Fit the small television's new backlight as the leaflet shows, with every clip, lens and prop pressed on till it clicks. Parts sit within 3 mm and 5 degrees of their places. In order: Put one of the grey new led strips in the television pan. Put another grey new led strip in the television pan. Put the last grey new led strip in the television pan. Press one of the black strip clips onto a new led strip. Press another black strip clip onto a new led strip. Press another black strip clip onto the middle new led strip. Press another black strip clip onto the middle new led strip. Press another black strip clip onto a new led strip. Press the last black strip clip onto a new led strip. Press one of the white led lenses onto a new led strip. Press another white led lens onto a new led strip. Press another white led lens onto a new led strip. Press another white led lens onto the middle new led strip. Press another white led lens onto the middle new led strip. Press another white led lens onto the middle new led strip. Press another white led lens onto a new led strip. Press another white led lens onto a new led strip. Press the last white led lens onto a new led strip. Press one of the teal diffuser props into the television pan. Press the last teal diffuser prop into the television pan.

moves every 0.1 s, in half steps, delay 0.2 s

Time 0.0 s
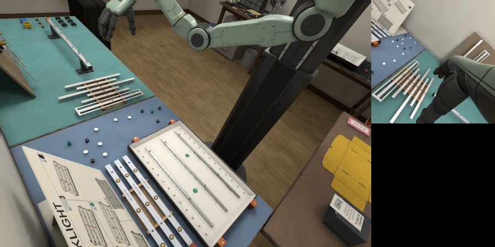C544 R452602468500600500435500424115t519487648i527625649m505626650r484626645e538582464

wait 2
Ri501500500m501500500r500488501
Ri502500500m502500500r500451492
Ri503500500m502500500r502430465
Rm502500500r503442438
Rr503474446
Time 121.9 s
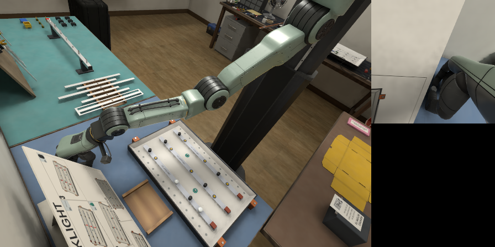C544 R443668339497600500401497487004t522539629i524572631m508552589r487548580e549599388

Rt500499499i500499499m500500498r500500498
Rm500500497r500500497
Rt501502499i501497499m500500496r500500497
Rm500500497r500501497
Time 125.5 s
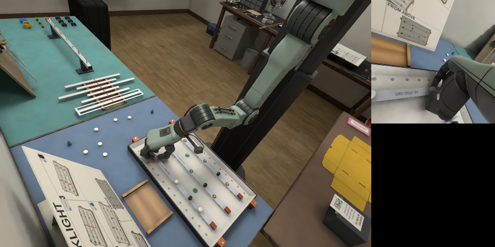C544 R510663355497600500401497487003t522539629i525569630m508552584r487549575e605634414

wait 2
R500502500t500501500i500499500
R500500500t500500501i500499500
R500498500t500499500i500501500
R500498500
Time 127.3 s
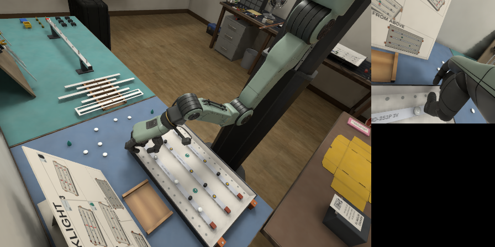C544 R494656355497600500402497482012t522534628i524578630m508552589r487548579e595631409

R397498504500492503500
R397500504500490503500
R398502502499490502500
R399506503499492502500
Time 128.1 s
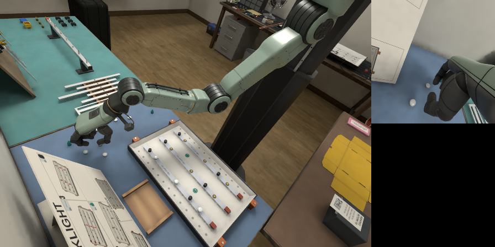C544 R450657356499600499405498470012t522534628i524578630m508552590r487548579e560614401

R496518499
hold
hold
hold
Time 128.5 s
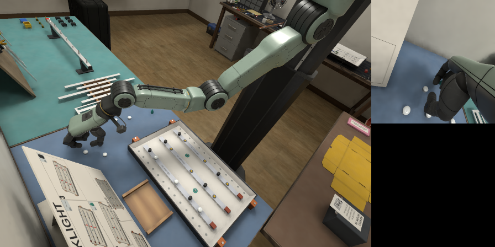C544 R446661356497600499405497470012t522534628i524578630m508552590r487548579e555610401

R498508490
R494520482
R495528483
R499530492t500501500i500499500
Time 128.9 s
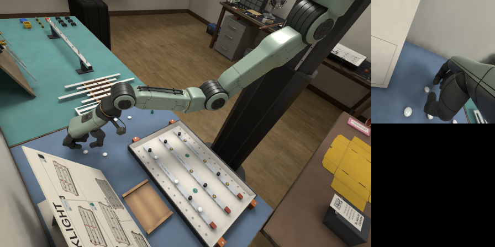C544 R446663355497600499405497470012t522534628i524578630m508552590r487548579e555610401

R500522497t500505500i500495500
R500514500
Ri501495500
Ri501495500
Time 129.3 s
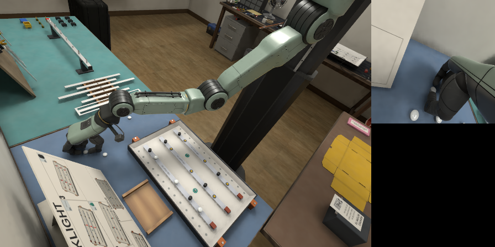C544 R445668353497600499405497470008t523537628i524575630m508552590r487548579e554609399

hold
Rt500497500i499500500
Rt500499499i500500499m500500498r500500499
Rm500500497r500501497
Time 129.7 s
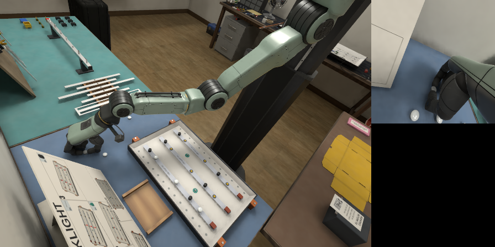C544 R445668353497600499405496470004t522539628i525571631m508552590r487548579e554609399

R500502500t500501500i500498500m500500496r500500497
Rm500500497r500500497
Rm500500497r500500498
Rt500502500
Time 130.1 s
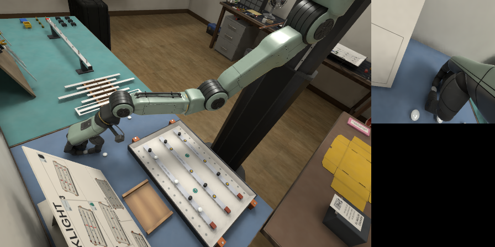C544 R445669353497600499405496470005t522538628i524570630m508552586r487549576e554609399

hold
Ri500498500
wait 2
R502490501
R506474499
R526460493500498500500
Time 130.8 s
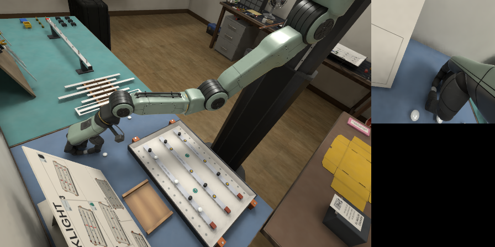C544 R445668353497600499405496470004t522538628i524570630m508552584r487549575e554609399

R553458486500496500500m500500501
R578466480500492500500
R594478479501490498500r500500501
R601490477501488498500
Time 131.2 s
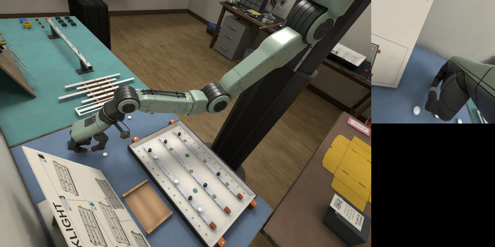C544 R451661352496600499405496468004t522538628i524570631m508552584r487549575e559613400

R603496475501488498500
R605498475500486497500
R604498476500486497500m500500501
R603500475500488497500
